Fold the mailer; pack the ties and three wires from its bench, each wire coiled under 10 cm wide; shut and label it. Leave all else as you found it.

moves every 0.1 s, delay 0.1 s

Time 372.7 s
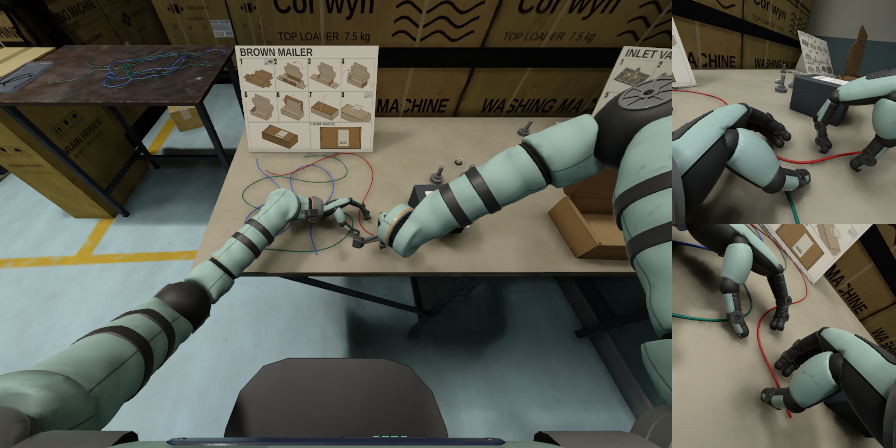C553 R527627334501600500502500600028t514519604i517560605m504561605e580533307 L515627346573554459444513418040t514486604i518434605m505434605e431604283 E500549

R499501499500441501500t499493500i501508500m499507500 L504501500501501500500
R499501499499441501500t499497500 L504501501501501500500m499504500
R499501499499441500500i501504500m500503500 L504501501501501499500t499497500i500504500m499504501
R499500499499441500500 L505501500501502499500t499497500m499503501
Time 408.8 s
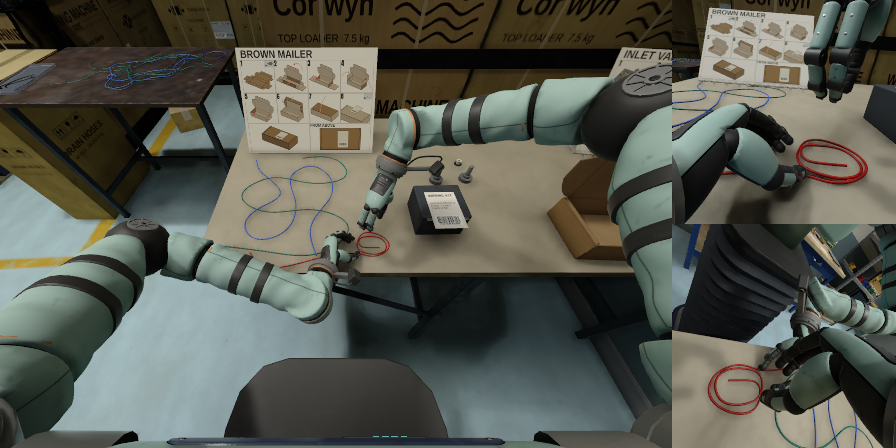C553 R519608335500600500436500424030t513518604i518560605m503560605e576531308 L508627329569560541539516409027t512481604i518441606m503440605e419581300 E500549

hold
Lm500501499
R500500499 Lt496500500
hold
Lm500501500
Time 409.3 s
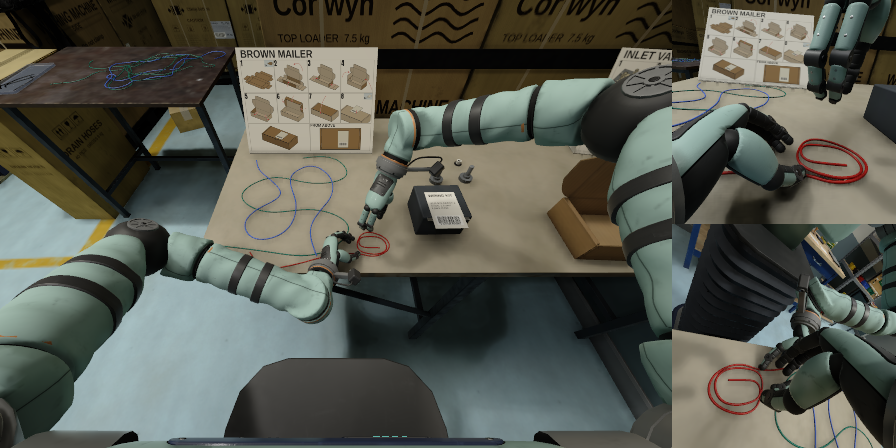C553 R519609335500600500436500423030t513518604i518560605m503560605e576531308 L508627329569560540539516409027t512480604i518441606m503441605e419581299 E500549

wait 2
R500505497500520500500t500503500i500498500m500496500 Lt496501501
R500512495500540500500t500505500i500496500m500495500
R502514495501547501500 Lm500500501
R502514495501549501500i500499500m500499500 L501501500m500499501
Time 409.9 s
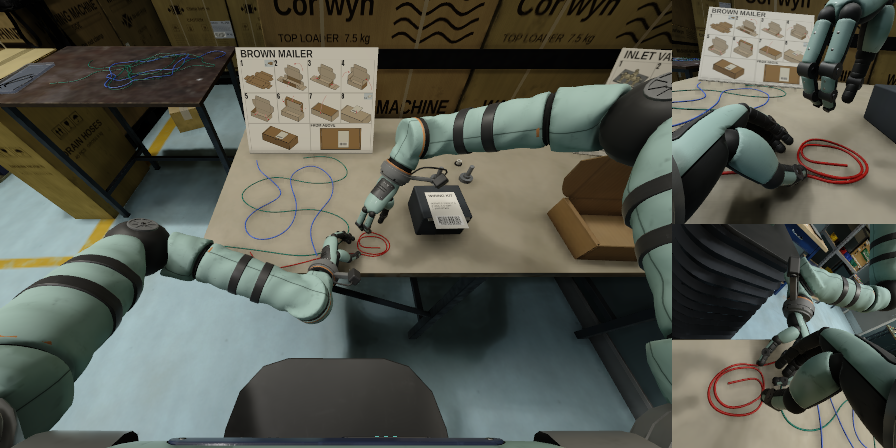C553 R520611334501600500417501445025t513520604i518559605m503558606e583531306 L509627329569560540539516409027t513480605i518441606m503441605e420581299 E500549

R501513495500549501500t500510498i500494499m500496499
R500513495500548501500t500501500i500499500m500499500 Lt496502499
R499513494500548501500t500507498i500495499m500497499
R499512495500548501500t500496501i500501501m500502500e454467507 Lm500499500
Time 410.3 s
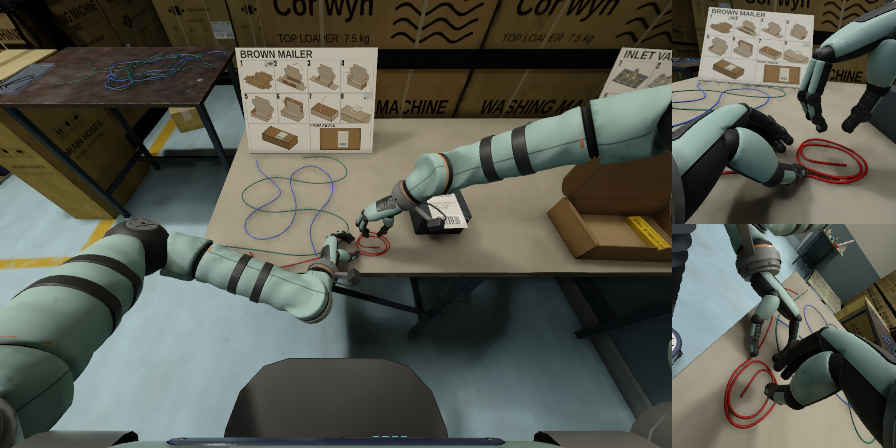C553 R520618332501600500401501514014t513527604i518554605m503554605e587525302 L508627329569560540539516409026t513480605i518441606m503441605e419581300 E500549

R500508498501548501500e457477506 Lt496502500
R503506499502545499500e473493505 Lt496502500
R503511498501529498500i500501500e491510506 Le501498501
R502515498500506499500t500497500i500503500m500502500e506522506
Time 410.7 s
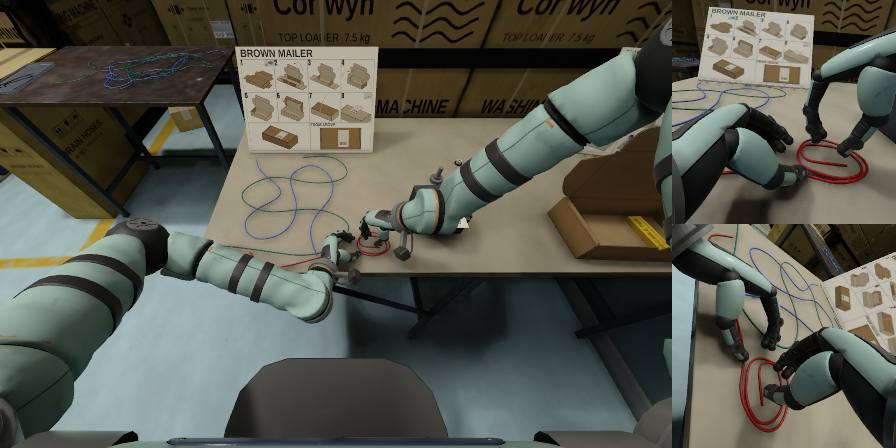C553 R520622331499600500434499575018t513524604i518555606m503556605e572515305 L509627329569560540539516409027t513480604i518441606m504441605e420581300 E500549

R501511499500477500500t500491500i500508500m500508500e523521501
R502504498500454500500t500489500i500511500m500510500e533519496 Lt496502500m500499500
R503499498501443500500
R504499498500441500500t500494500i500506500
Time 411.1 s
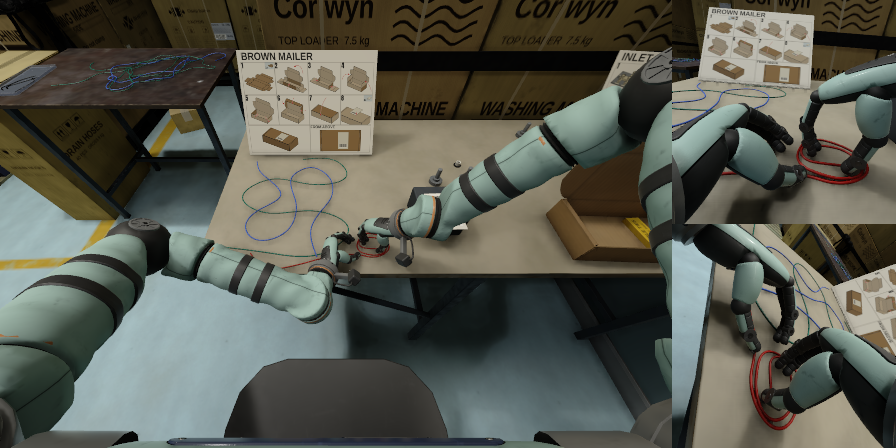C553 R520628331500600500417500555032t513517604i517561605m503562605e580524305 L508627329569560540539516409027t513481604i518441606m504440605e420581300 E500549

R505500499500442499500m500502500
R505500498500441499500
R503500498499441499500 Lt496503500
R503500498499442499500i501500500
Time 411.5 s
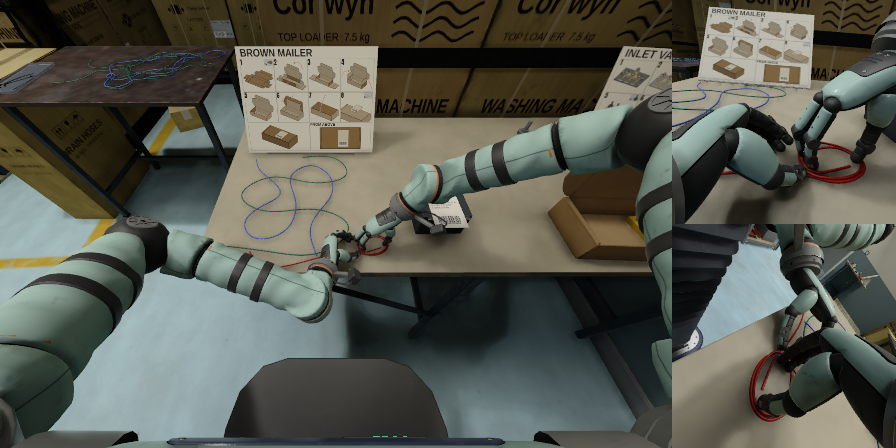C553 R522627330500600501405500470042t513513604i517567605m503566605e585534305 L508627329569560540539516409028t513481604i518441606m504440605e419580300 E500549

R503500498500441499500t499499500 Lm499501500
R502500498500441499500
R502499498500441498500i502501500
R503499498500441498500 Lt495500500
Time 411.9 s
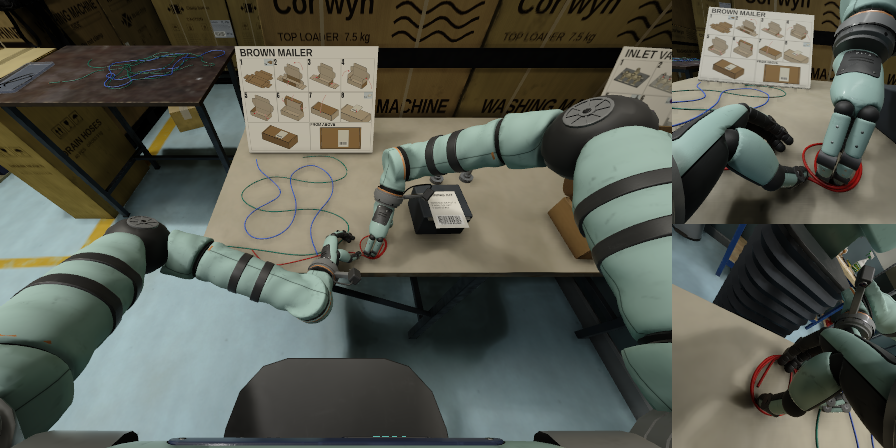C553 R523627330499600501462500407040t514513604i517566605m503566605e569539310 L509627329569560540539516409030t513483604i518441606m503440605e420580300 E500549

R502499498500441498500i503501500 Lt495499500
R501499498500441498500t498497500m500503501
R502499499500440498500m500504501 Lt494498500
R502499499501441499500i502503500m500505501e469481494 Lt494497500
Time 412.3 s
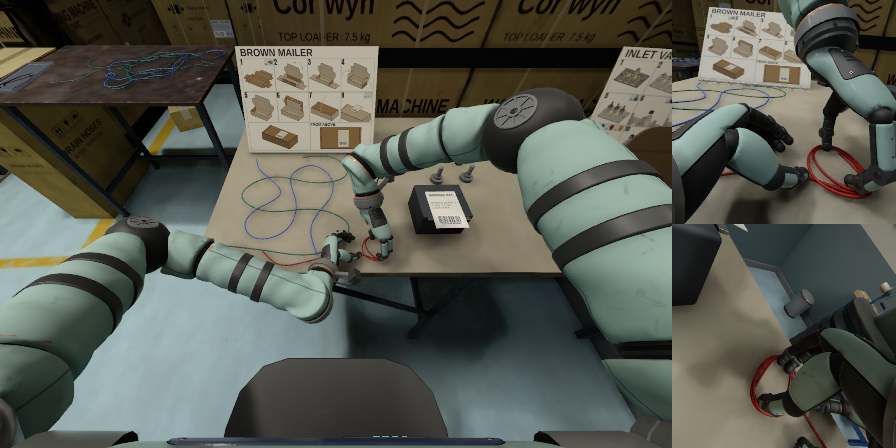C553 R523627329499600500547501412039t513513604i518565605m504563604e551537311 L509626329569560540539516409031t513484605i518441606m503440605e420580300 E500549

R501499499501441499500i502503501m500506502
R502499500501441499500t499497500i502504501m499507502 Lt494496499m500501500
R502499500500441499500m499507502
R501499500500441499500t499496500m499508501 Lm500502500
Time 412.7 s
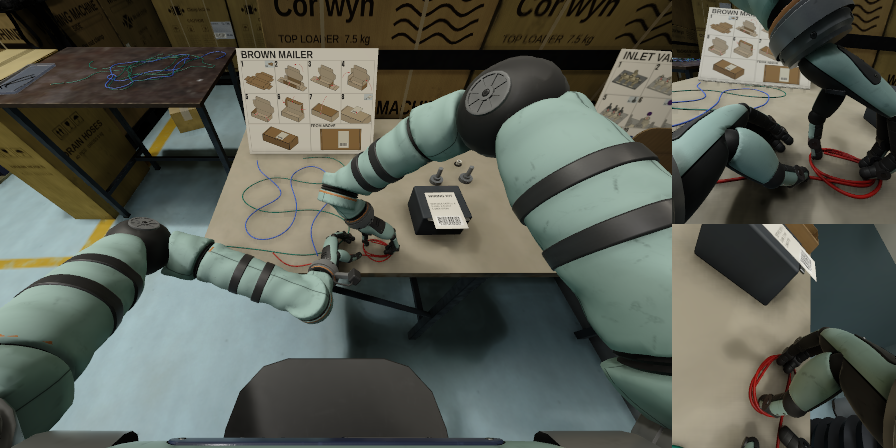C553 R523627330499600500598501481039t513513604i518565605m504564605e541528309 L509627329569560540539516409030t514483605i518441606m503440605e420581300 E500549

R501500500501442499500 Lt494496499
R501500499500442500500i501504500m499508501e505483496
R501499499500442500500e520488501 Lt494496499
R502500499500445500500t496494501m498508501 Lt494496498
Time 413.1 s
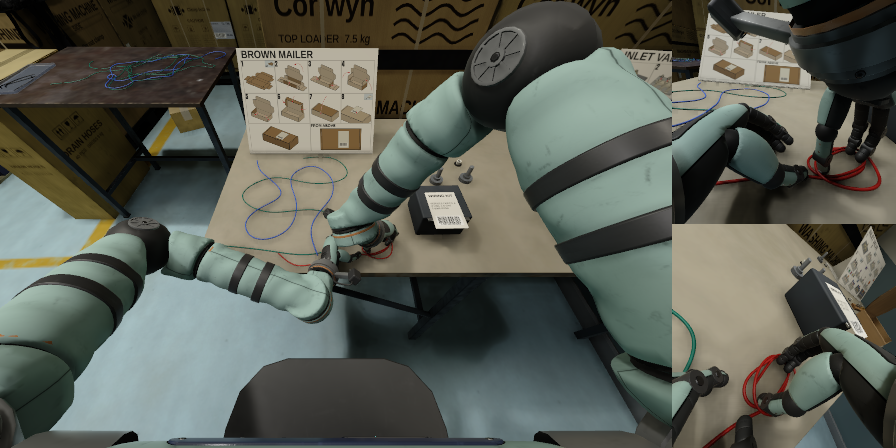C553 R523627330500600500577500564040t515514604i518566606m504565605e539519306 L509627329569560540539516409029t513482605i518441606m503440606e420580300 E500549

R502500497500465501500
Rt492492501
R501501498500498500500t490490500i501500500
Rt489489500
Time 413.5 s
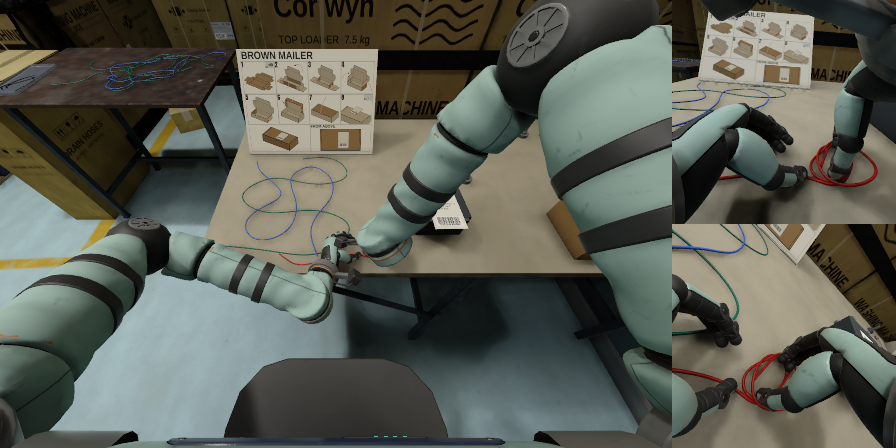C553 R523627330500600500534500594039t518517605i518569606m503567605e544516306 L509627329569560540539516409028t513482604i518441606m503441605e420581300 E500549

R502501499t489488499i501499500 Lt494495499
R503501499500504500500t492497500i500498500m500500501
R503501499500521500500t495500500i500495500m500496500
R503500499500540500500t496502500i500495500m500495500
